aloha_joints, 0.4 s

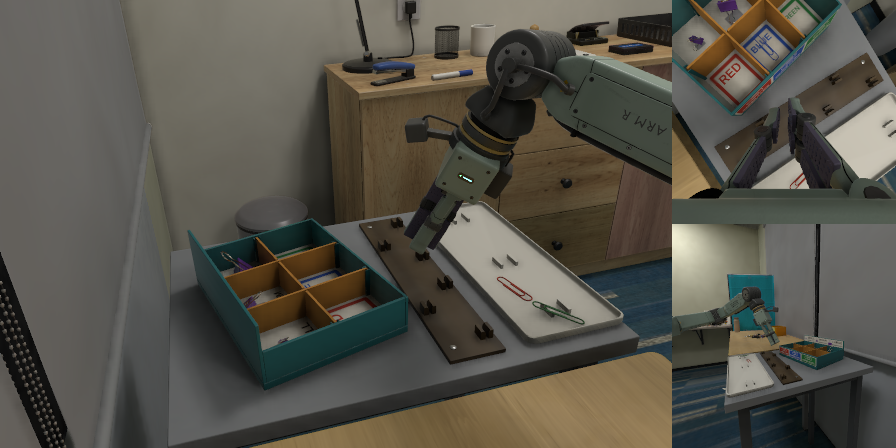R joints -53 95 70 115 86 80 -32, 725 -110 96, 33 -31 -89, -56 -82 8, 10. Torso joints 490. Base. Camera 991 464 441, -23 -86 -46, -96 28 -5
[-0.921, 1.665, 1.230, 2.012, 1.506, 1.403, -0.552, 0.08, 0.490, 0.000, 0.000, 0.000]

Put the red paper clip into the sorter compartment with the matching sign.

[-1.075, 1.540, 1.133, 2.132, 1.333, 1.497, -0.027, 0.08, 0.493, 0.000, 0.000, 0.000]
